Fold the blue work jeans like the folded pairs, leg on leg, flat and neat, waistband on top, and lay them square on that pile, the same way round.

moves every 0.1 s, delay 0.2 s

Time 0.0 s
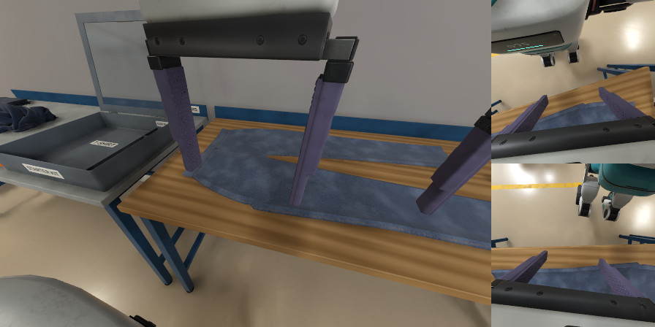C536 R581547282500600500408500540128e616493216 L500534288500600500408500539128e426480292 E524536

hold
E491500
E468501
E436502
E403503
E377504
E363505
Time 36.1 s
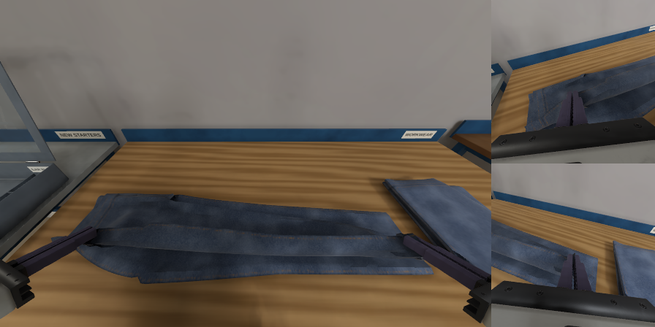C540 R603601300477541588597500525005e629522187 L403601301529541586595500468002e389556169 E500540

R502485509502502500500 L498488508501498501500e493490505
R502483511502502501500 L499486509502498500500e493490506
R502482513502502500500 L498486510e491488507
R502483513502502500500 L498487510501499500500e491489509
R501484513502502500500e499518493 L498488509502498500500
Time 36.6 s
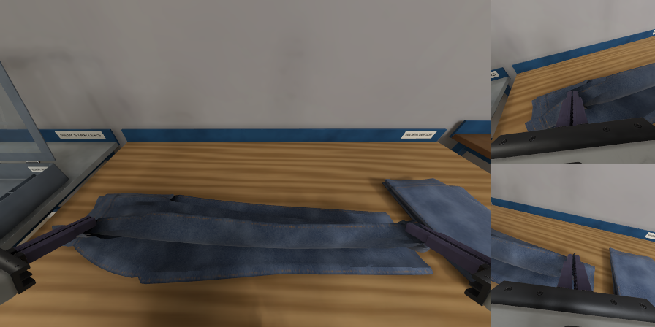C540 R603594305479539590597500523005e628524184 L403595305527539588596500470002e384550173 E500540

R501485513503502500500e504504504 L498487510502498500500
R501484517503502500500e510483521 L498486513502497500500
R502484523503503500500 L498486516502497500500
R502488527503504501500 L498487518503497500500
R502492530503504501500 L498488519
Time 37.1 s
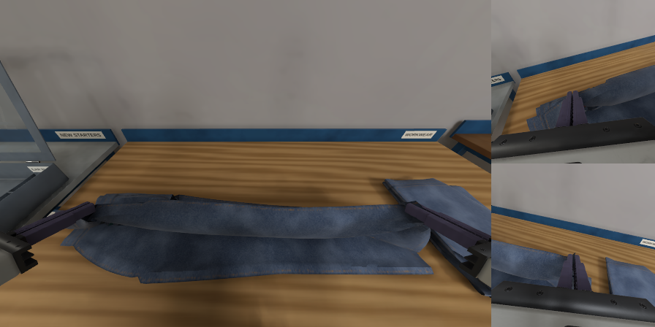C540 R603585313481535592598500520005e629525186 L402588311524537590596500474002e379542178 E500540

R502496537 L499491522
R502499544 L499492525501499500500
R501500550501501499500 L499494527
R501500552 L499494527
R501500548 L499495525
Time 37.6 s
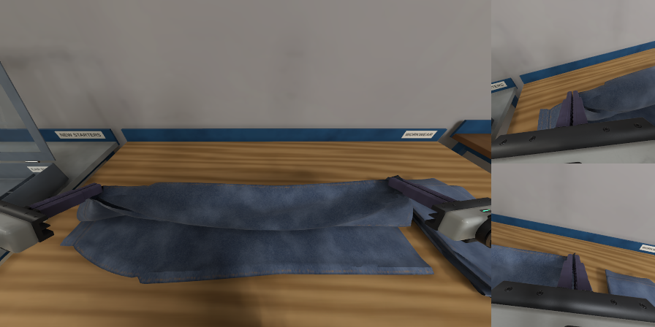C540 R602582333484532593599500517005e637521207 L402582323523535591597501476002e371526194 E500540

R501499540 L498496520
R502499526 L498497513
R502500513 L499499506
R501504504 L498502499
R502508498 L498506495
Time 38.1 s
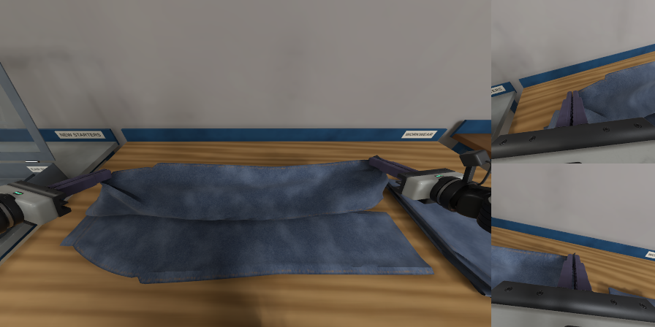C540 R602582353485531594599500516005e641532226 L402580333522535591597501476002e368523207 E500540

R502511493 L498508492
R502513490 L499509491
R502514488500500500500 L498510489
R502514487 L498511488
R502513486 L499510488
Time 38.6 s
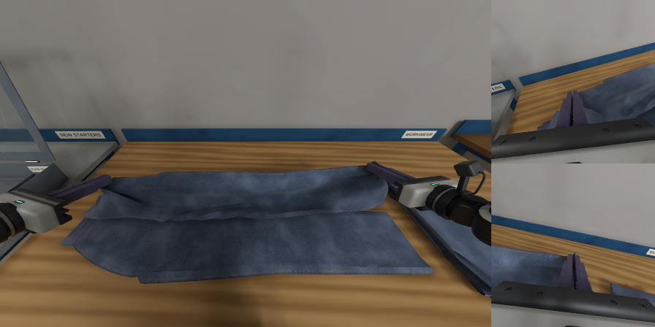C540 R601587350485531594599500516005e641534226 L402584330522534591597501476002e368525206 E500540

R502513486 L499510489
R503512486 L498509489
R503510487 L498508490
R502509487 L498507490
R502508489 L499506491
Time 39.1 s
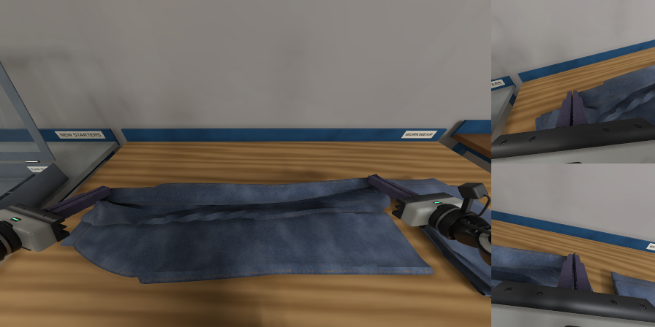C540 R602594343484531594599500516005e641532224 L402589324522534591597501476002e369527202 E500540

R502505493 L499504494
hold
hold
hold
hold
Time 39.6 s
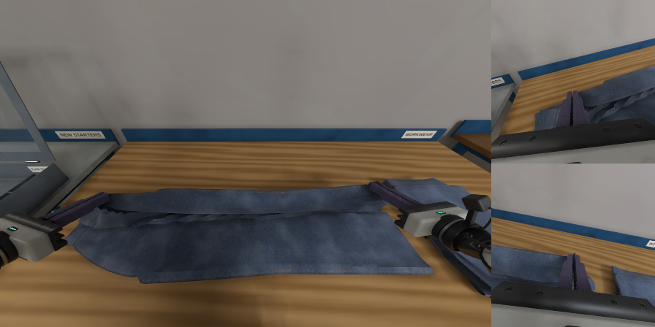C540 R602597339484531594599500516005e640531223 L402592321522535591597501476002e369527200 E500540

hold
hold
hold
hold
R502494504 L499496503500500499500
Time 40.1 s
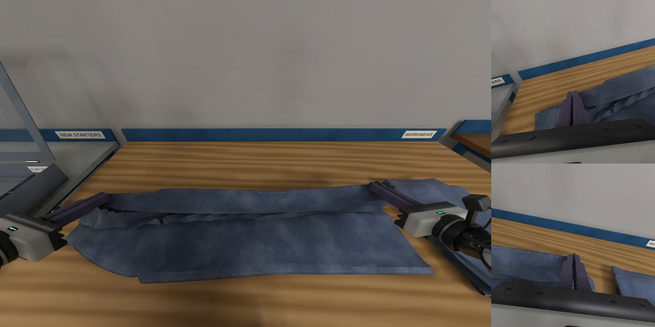C540 R602597339484531594599500517005e640531223 L402592321522535591597501476002e369527199 E500540

R502489509501500500500 L498492506
R502486511 L498489508
R502485511501500500500 L499488508501501500500
R502483512 L499488508
R502481513502500500500 L499486509
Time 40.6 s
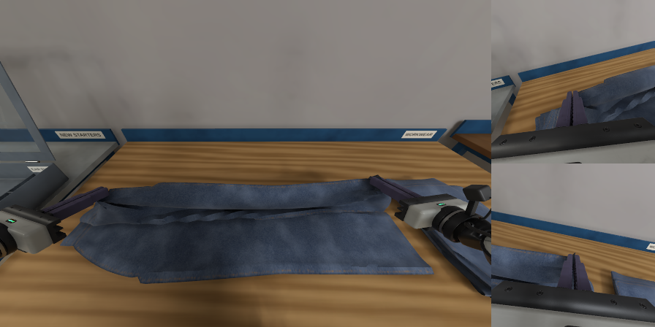C540 R602592343484531594599500517005e640530223 L402588324523534591597500476002e369527200 E500540

R502481513 L498485509501501500500
R502480513502500500500 L498485508
R501481511502499500500 L498485507501501500500
R502484509502499500500 L499487506501501500500
R502489505502500500500e501500500 L498490503502501500500e500518492
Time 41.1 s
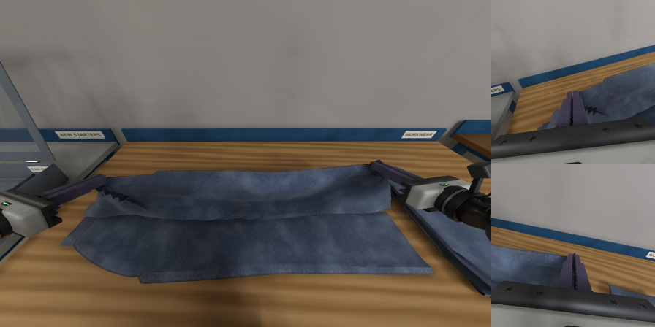C540 R602582349483528594598500518005e640530224 L402580328525533591596500473002e369528200 E500540

R502494501502500500500e500503497 L498495499501501500500e500515493
R502501492 L498499493501501500500
R503507484 L499504485
R503513476 L499506479
R502516472 L499509476
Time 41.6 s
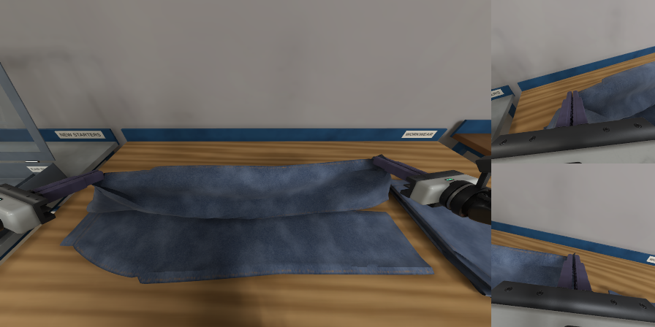C540 R601579349481526595598500519005e640530222 L402577328527531591596500471002e370536196 E500540

R503517472 L499510477
R503516474 L499512479
R502516477 L499513482
R502515479 L499514484
R502514481 L499514486
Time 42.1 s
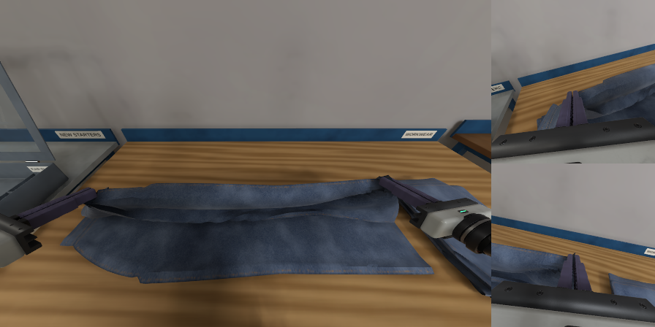C540 R602588335481526595598500519005e639526216 L402583316527531591596500472002e377548182 E500540

R502514483 L499514488
R502513485 L500514490
R502511486 L499513491
R502509488 L499511492
R501508490 L499510493
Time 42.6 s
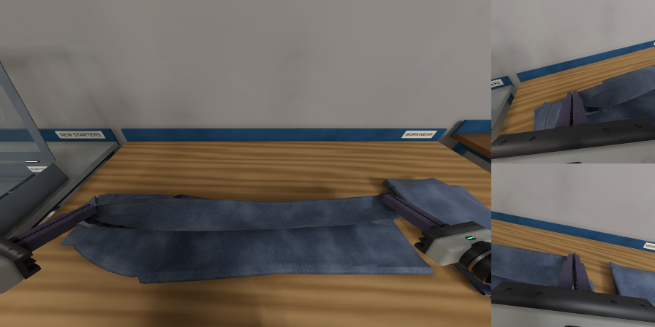C540 R602595325481526595598500519005e639525214 L403590309527530591596500471002e384557174 E500540

R502508492 L499509494
R501507492 L499508495
R501504495
hold
R502501500
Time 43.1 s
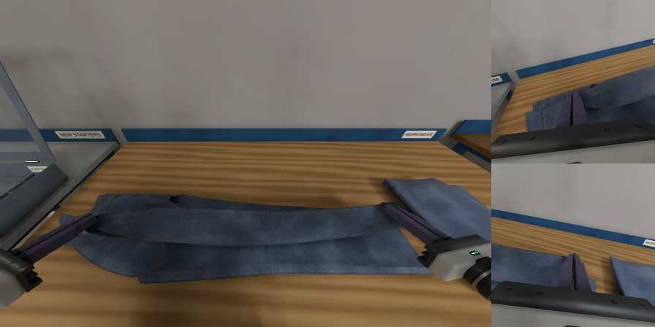C540 R602599321481526595598500519005e639524214 L403595306527531591596500471002e389562171 E500540

hold
hold
hold
hold
hold
hold
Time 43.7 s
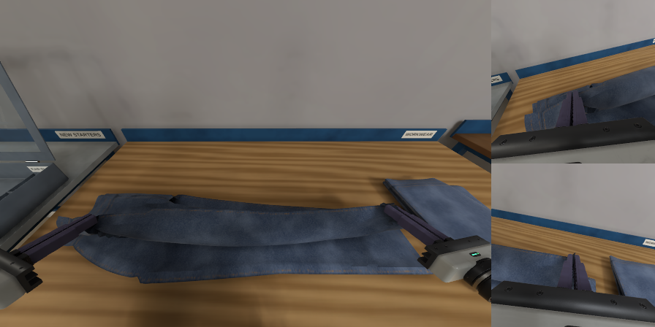C540 R603599320481526595598500519005e639524214 L403595306527531591596500471002e389562171 E500540

hold
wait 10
R501497502 L499497502
R501492505 L499493505
R502490506 L499491507
R502490506 L499491507
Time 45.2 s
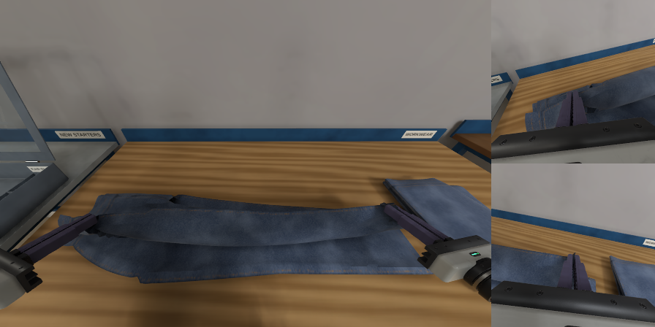C540 R602598321481526595598500519005e639524214 L402595307527531591596500471002e389561171 E500540

R502489507 L499490508
R501488508 L500489509
R501487509 L500489510
R502486510 L500488512
R502485512 L499486514
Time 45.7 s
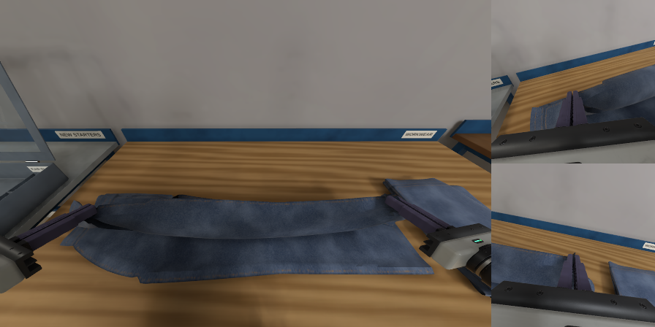C540 R602593324481526595598500519005e638522212 L402590311527531591596499471002e383556175 E500540

R502485514 L499486515
R502484515 L499486517
R501484517 L499485519
R502486520 L499485522
R502488522 L499486524
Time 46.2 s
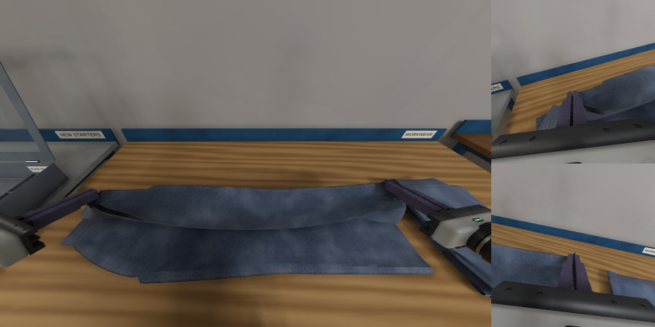C540 R602585331481526595598500519005e638522212 L402583318528531591596499471002e375546184 E500540

R502490524 L499486527
R501492526 L499488529
R502494527 L499490529
R502495527e503507510 L499491529e495479534
R501495527e503517518 L499492529e497483533
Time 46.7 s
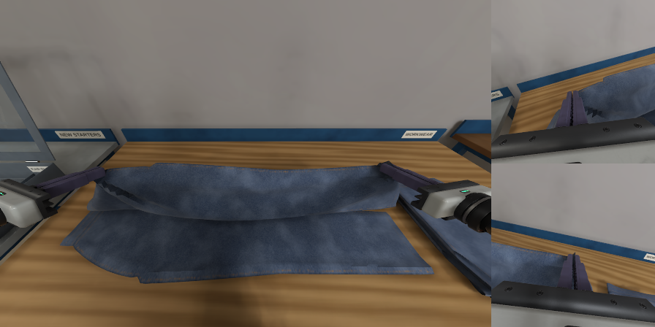C540 R602579343481526595598500519005e639525218 L402575332528531591596500471002e368533200 E500540

R501496526 L500493528
R501496524 L499494525
R502498521 L498495522
R502497521 L498494522
R502498521 L498494522
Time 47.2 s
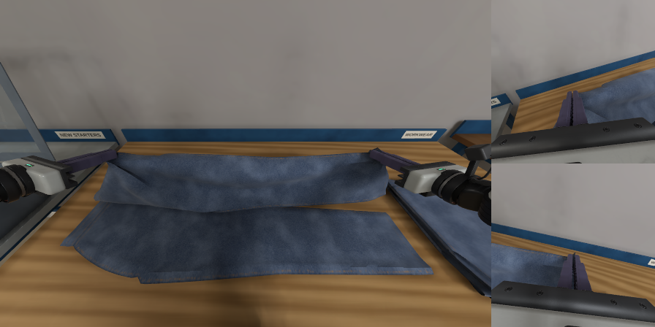C540 R602577357481526595598500519005e641535227 L402572347528531591596500471002e366526217 E500540

R502498521 L498495522
R502498518 L498497518
R502504503 L498503504
R502510488 L499508490
R502513480 L499510482
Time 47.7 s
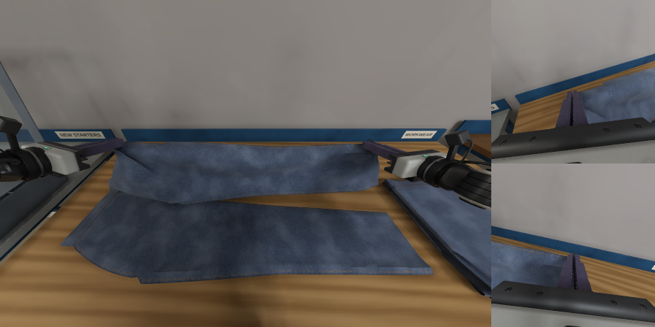C540 R601576368481526595598501519005e640545234 L402570358528531591596499471002e366525228 E500540

R502514478 L499512479
R501515478 L500514479
R501516474 L499516476e500497482
R502519470 L499518471
R502519468e499483489 L499517469
